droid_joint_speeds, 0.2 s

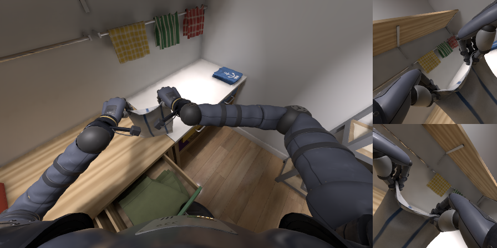R joints 73 21 -87 112 4 -58 76, 547 111 446, 50 34 -80, 66 45 60, 0, tips 14 42 124, 22 52 126, 3 51 125, -13 47 122, -27 49 110. L joints 7 46 -17 142 -2 -70 50, 500 246 444, 60 4 -80, -80 -4 -60, 0, tips 15 -40 125, 22 -52 126, 2 -53 126, -12 -47 122, -27 -49 109. Torso joints 780. Base. Head 0 52. Camera 125 0 829, 62 0 -79, 0 -100 0

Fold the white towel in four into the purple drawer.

[-0.11, -0.18, 0.04, 0.16, -0.13, -0.68, 0.12, 1.00, 0.000, 0.000, 0.000, 0.000, 0.000, 0.000, 0.000, 0.000, 0.000, 0.000, 0.000, 0.000, 0.000, 0.000, 0.000, -0.16, 0.36, 0.25, -0.07, 0.53, 0.52, -0.04, 1.00, 0.000, 0.000, 0.000, 0.000, 0.000, 0.000, 0.000, 0.000, 0.000, 0.000, 0.000, 0.000, 0.000, 0.000, 0.000, 0.000, 0.000, 0.000, 0.00, 0.00, 0.00]
